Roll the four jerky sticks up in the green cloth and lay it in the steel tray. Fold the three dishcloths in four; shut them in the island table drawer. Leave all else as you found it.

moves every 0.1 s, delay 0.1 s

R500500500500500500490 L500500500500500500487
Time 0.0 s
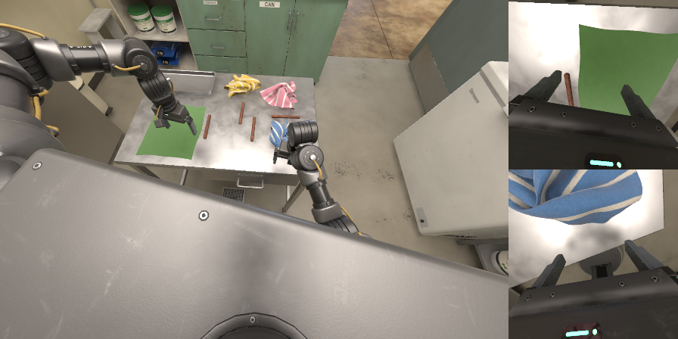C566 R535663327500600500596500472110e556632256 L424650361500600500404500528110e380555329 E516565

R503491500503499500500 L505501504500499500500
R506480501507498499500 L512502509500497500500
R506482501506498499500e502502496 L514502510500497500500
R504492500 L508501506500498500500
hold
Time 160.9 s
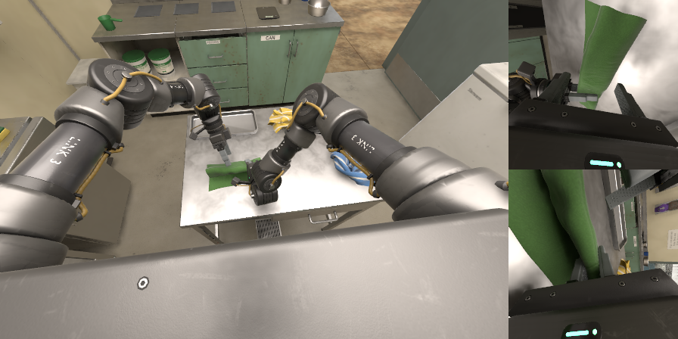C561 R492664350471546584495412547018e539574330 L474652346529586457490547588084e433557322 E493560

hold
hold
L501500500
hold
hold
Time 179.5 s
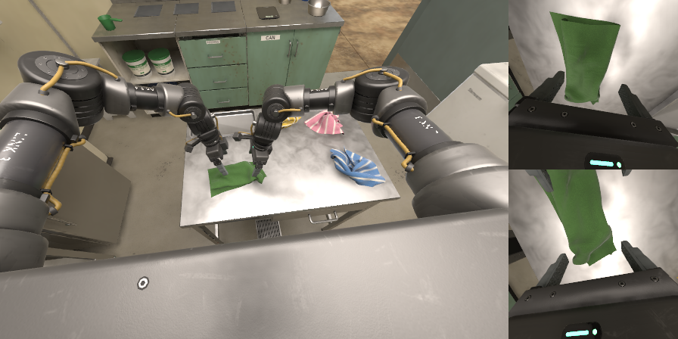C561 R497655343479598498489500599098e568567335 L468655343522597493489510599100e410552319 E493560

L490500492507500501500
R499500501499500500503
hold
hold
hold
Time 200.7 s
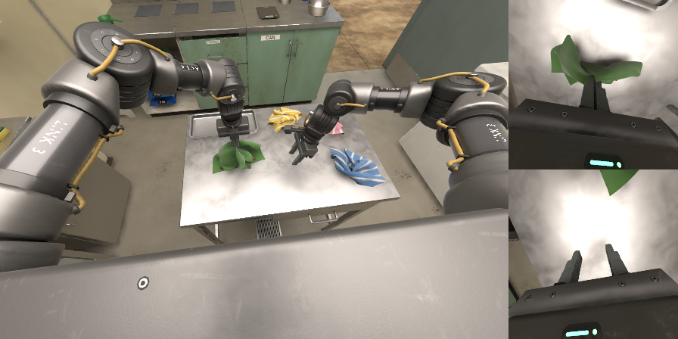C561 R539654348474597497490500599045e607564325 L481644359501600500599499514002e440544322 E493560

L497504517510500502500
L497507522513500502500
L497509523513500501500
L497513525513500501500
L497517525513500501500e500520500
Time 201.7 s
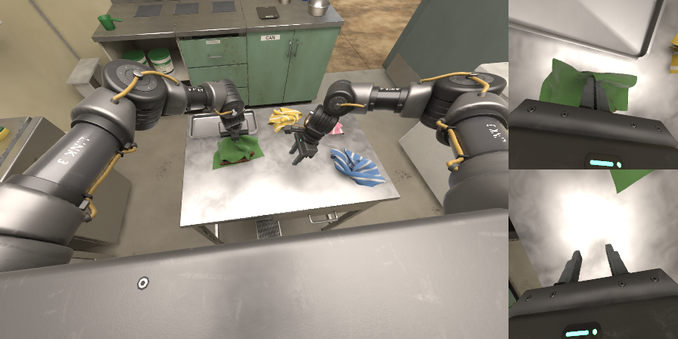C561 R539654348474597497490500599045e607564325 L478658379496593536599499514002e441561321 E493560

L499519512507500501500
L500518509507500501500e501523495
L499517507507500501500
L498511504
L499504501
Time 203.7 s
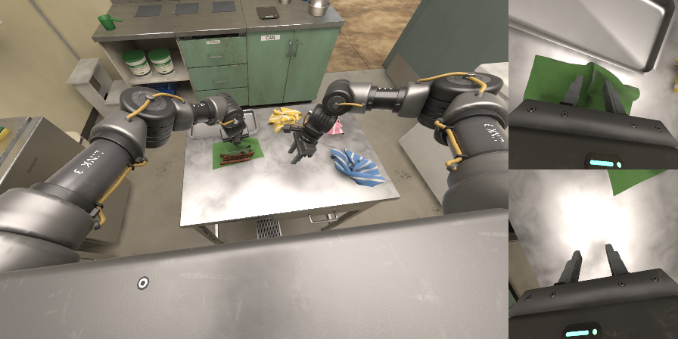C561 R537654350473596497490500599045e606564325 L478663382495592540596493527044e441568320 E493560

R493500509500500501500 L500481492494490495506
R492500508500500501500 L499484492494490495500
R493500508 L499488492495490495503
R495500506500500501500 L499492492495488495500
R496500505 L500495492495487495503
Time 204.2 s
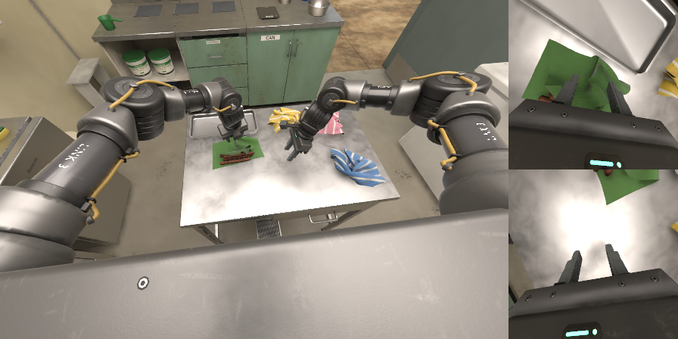C561 R534654354471596497490500599045e603565327 L478656378497595530589488545053e438564321 E493560

R496500505500500501500 L500496492496486495500
R495500505 L499497493496486496503
R495500505500500501500 L499497493496486496500
R495500505500500501497 L499497493496486496503
R496500505 L499497493496486495500
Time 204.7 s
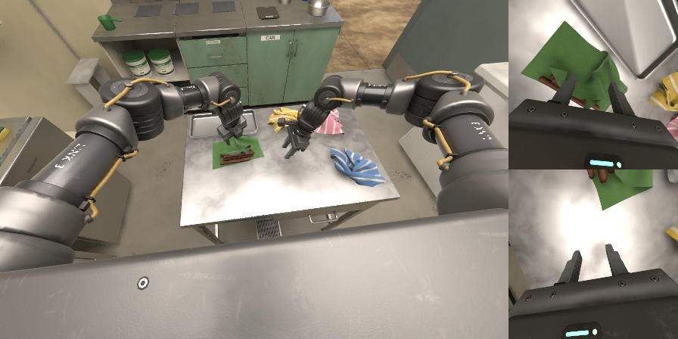C561 R532654357470595497490500599045e600565328 L477654374498597523574486566062e437565321 E493560

R496500504 L500497492496486495503
R496500504 L500497492496486495500
R496500504500500501500 L500497492495486496503
R496500504 L499498493495486496500
R497500504 L500498493496487496500
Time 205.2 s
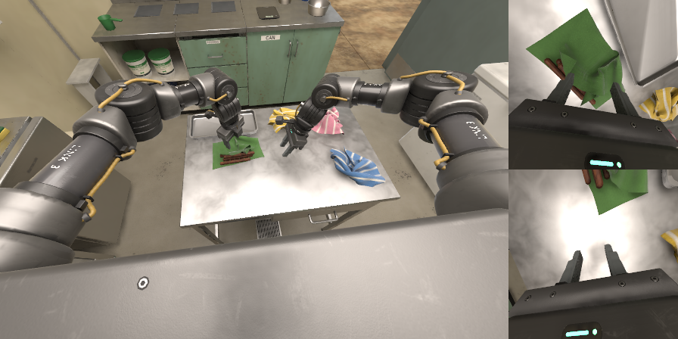C561 R530654359469595497490500599042e598565329 L477653371501599515554487583068e435566321 E493560

R497500504 L499498492496487495500
R496500504500500501500 L500498492496486495506
R496500504 L499498493496486495500
R496500503500500501497 L500498493496486496500
R497500503 L500498493496486496500
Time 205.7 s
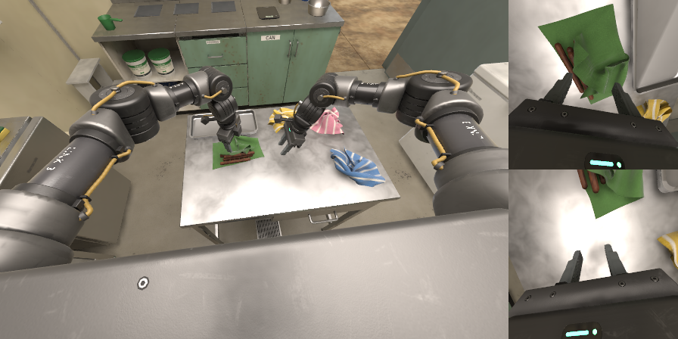C561 R528655361468595497490500599042e596566329 L477652367506599509531489594074e431567320 E493560

R497500503 L500499492496486496505
R497499503 L500499492496486495500
R497499502500500501500 L500499493496486495503e491500500
R498500502 L499499493496486495500e490496501
R498500502 L500499492496487495503e489495501
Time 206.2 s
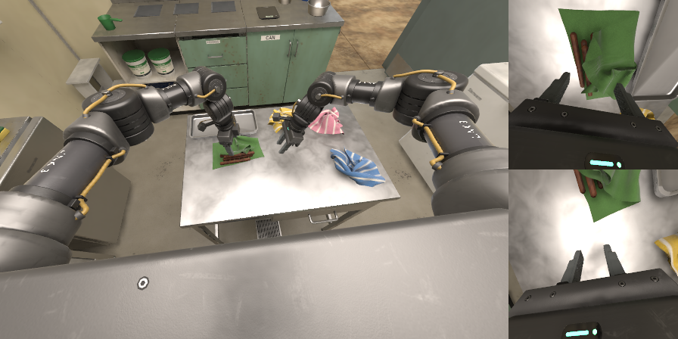C561 R527654363467594497490500599039e595566330 L477651363513599505506494600082e427568320 E493560

R498500502 L500499492496487495500
L500499493496487496500
R499500501 L500500495497492497500
hold
hold
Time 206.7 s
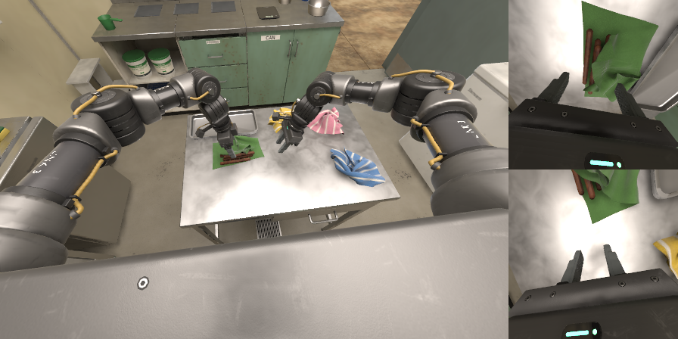C561 R526655363467594497490500599039e594566330 L477651360518598502489500599085e422569319 E493560

L501499500500500500500
hold
hold
R488501502500498498500 L501502495500498500484
R478502504501496495500 L502504490500497500468
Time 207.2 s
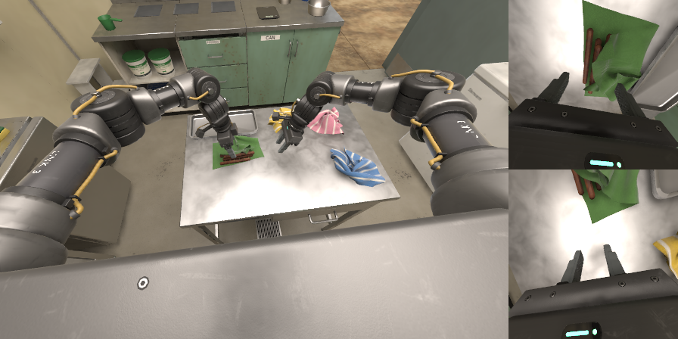C561 R525655364467594496489500599039e592566331 L477651360518598502488500599085e422569319 E493560

R472503505502495493500 L502507488499497500500
R474505504502495492500 L501508488499497500460
R477507504502495492500 L502509489499497500468
R481508503502495492500 L503510490500497500467
R484508503502495492500 L503511491499497500500
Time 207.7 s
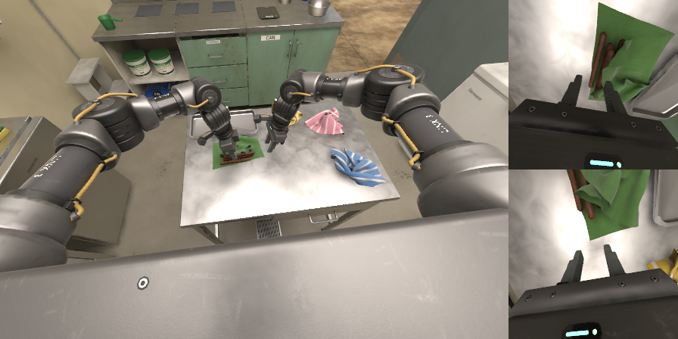C561 R513658366480598497480499598039e572565335 L479656354518598502483501598026e420574318 E493560

R486510502502495492500 L502512492499496500482
R488511502502495492500 L501512494499496500500
R490512501502496493500 L501513494500497500500
R493514501502497493500 L502515495
R495516500501499494500 L502517496500499501493
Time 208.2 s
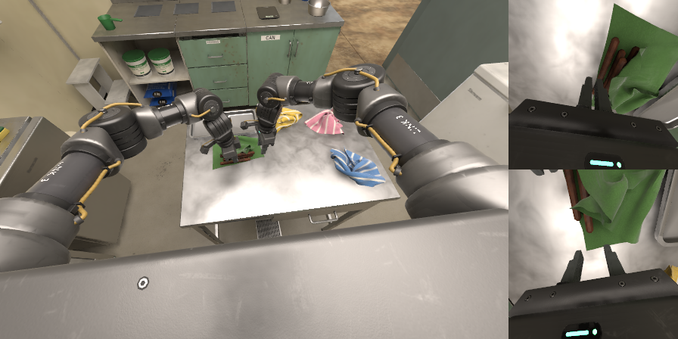C561 R507663367493600499472499596039e556567335 L480662351517598502478502597007e420579316 E493560

R497518500501500495500 L502518497
R498517500501500496500 L502516497500500500500
R499514500 L501513499
R499510500 L501510499
R500507500 L500507499
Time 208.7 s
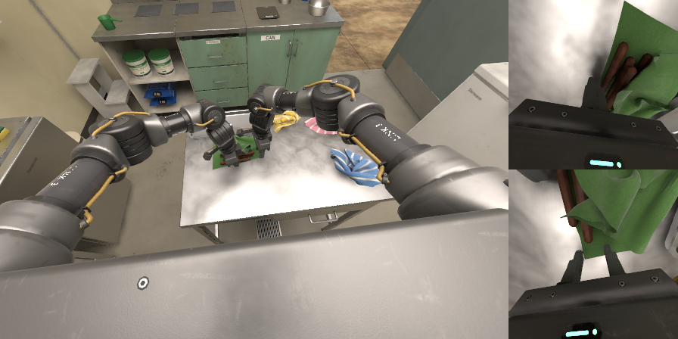C561 R506671367499600499472500596039e547572333 L480670350517599502477502597000e422583315 E493560

R500504500 L500505500
R501502500
R500501499500500499497
hold
hold
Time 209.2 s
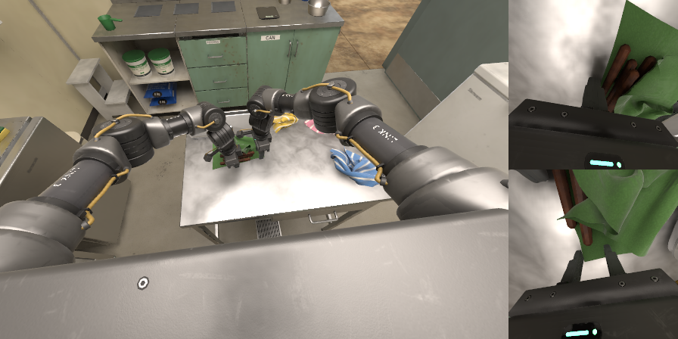C561 R506672367500600500472500596037e546573333 L480671350517599502477502597000e422584314 E493560

hold
hold
hold
R501502501 L500500502
R502503501500500500503 L500501504
L500501506
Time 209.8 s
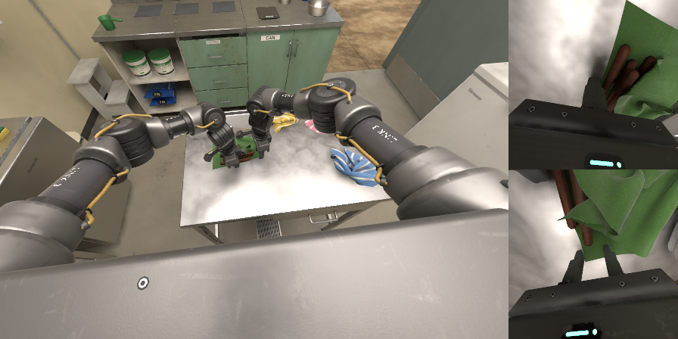C561 R506672367500600500472500596036e546573333 L480671351517599502477502597000e423584315 E493560

L499501507
L499500507
R501503500500500500497 L499500507
L499500508
L499500508
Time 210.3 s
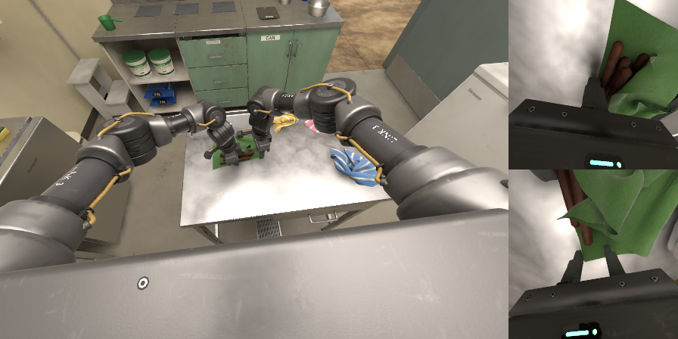C561 R506672368500600500472500596036e547573333 L480671354517599502477502597000e425583315 E493560

L499500507
L498500508
L498500508
R501503500499500500503 L498500508
L498500508
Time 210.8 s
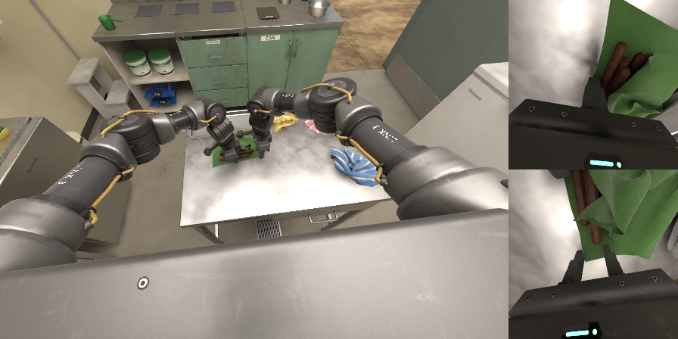C561 R506672368500600500472500596036e546573333 L479671358517599502477502597000e428582316 E493560

L498500509
L498500509
R501503500500501500497 L498500508
L499500506
L500500503500501500500
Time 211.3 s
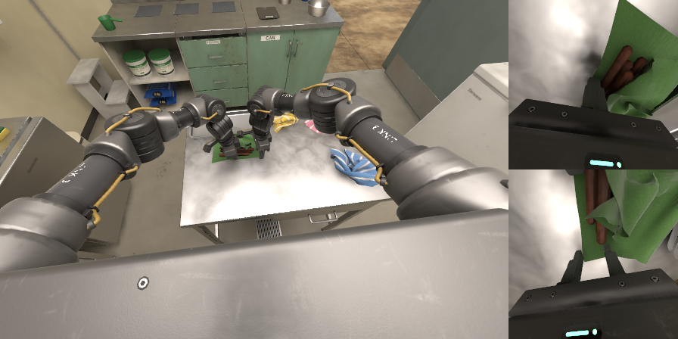C561 R506672368499600500473500596036e547573333 L478671362517599502477502597000e431581317 E493560

hold
hold
hold
R501503500500500500503
hold
hold
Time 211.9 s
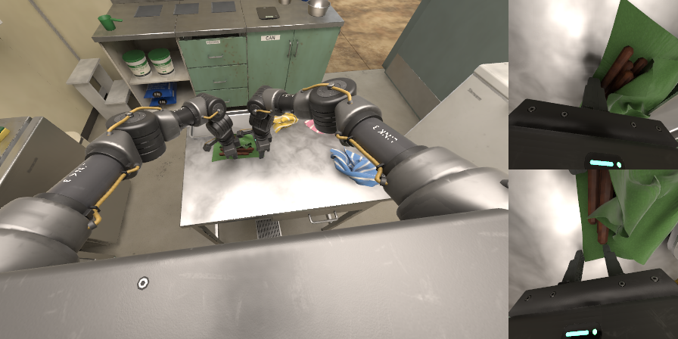C561 R506672368499600500473500596039e547573333 L478671362517599502478502598000e431580317 E493560

R501503500499500500497
hold
L500501501
hold
L500501501
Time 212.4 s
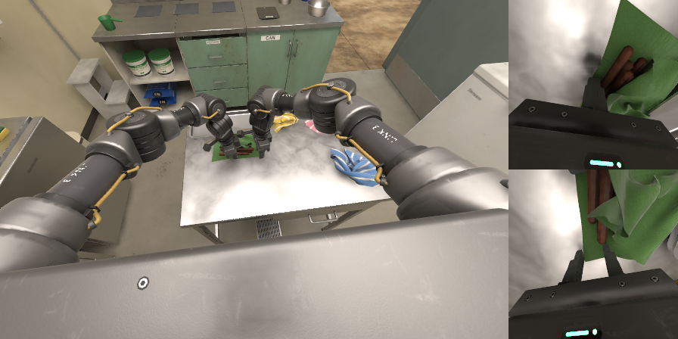C561 R506672368499600500473500596036e546573333 L478671362517598502478502598000e431581317 E493560

hold
hold
R501503499500500500503
hold
hold
hold
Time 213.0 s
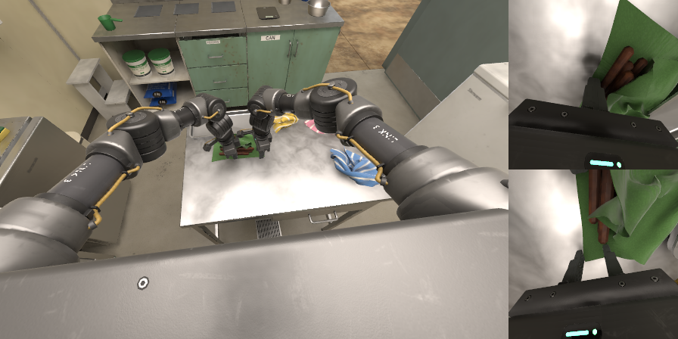C561 R506672368499600500473500596039e547573333 L478672362517598502478502598000e431581317 E493560

L501500502502502500500
L502500504505503501500
L502500504507504501500
L502500504507504501500
L501500502505503500500
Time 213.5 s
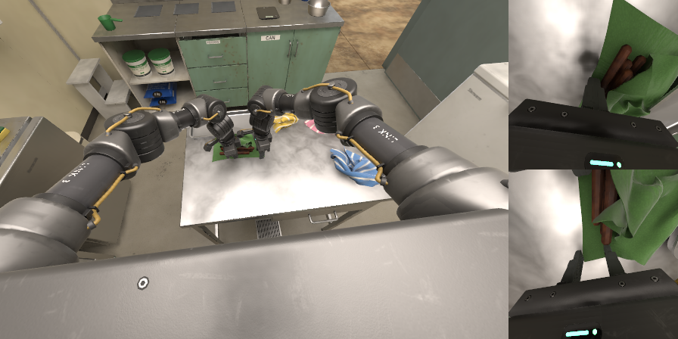C561 R506672368499600500473500596039e547573333 L478671363516598508482495598000e428581316 E493560

R500503500500500500497 L501501501
R500503500500500500490 L500502500
R500503499500500500497 L500502500499500500510
R501503499499500500507 L500502500499500500508
R501503500
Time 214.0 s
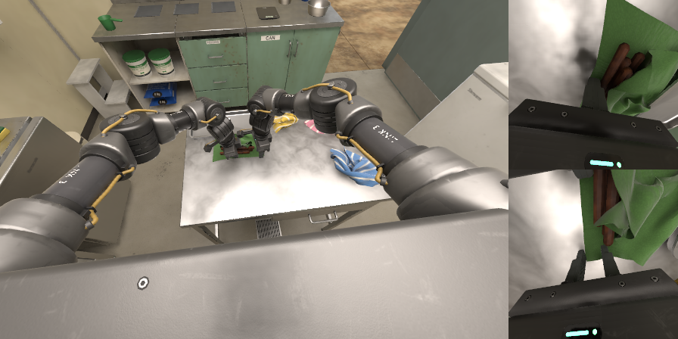C561 R506672368499600500473500596038e547573333 L479672364517598510484492598001e428581316 E493560

L500502500
L500502500500500500505
L500502501
L500502502500500500510
L500502503
